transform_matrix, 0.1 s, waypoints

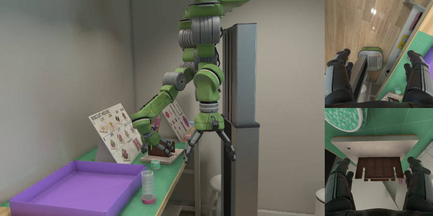R 294 -14 56, -28 -59 -75, 91 -42 -1, 126, tips 19 -74 147, 18 74 147, -18 74 147, -18 -75 147. L 132 494 189, 0 0 -100, 100 1 0, 126, tips 18 74 147, 18 -74 147, -18 -74 147, -18 74 147. Base. Camera 309 1351 496, -4 -99 -16, -100 4 -3
right matrix: 0.315 0.905 -0.285 0.294 0.684 -0.424 -0.594 -0.014 -0.658 -0.008 -0.753 0.056; gripper: 0.126; thumb: 0.019 -0.074 0.147; index: 0.018 0.074 0.147; middle: -0.018 0.074 0.147; ring: -0.018 -0.075 0.147
left matrix: -0.008 1.000 0.001 0.132 1.000 0.008 -0.004 0.494 -0.004 0.001 -1.000 0.189; gripper: 0.126; thumb: 0.018 0.074 0.147; index: 0.018 -0.074 0.147; middle: -0.018 -0.074 0.147; ring: -0.018 0.074 0.147
base: 0.000 0.000 0.000

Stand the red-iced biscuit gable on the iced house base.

right matrix: 0.310 0.909 -0.279 0.299 0.687 -0.417 -0.595 -0.004 -0.657 -0.007 -0.754 0.073; gripper: 0.125; index: 0.018 0.073 0.147; middle: -0.018 0.073 0.147; ring: -0.018 -0.074 0.147
left matrix: -0.008 1.000 0.001 0.132 1.000 0.008 -0.003 0.493 -0.003 0.001 -1.000 0.189
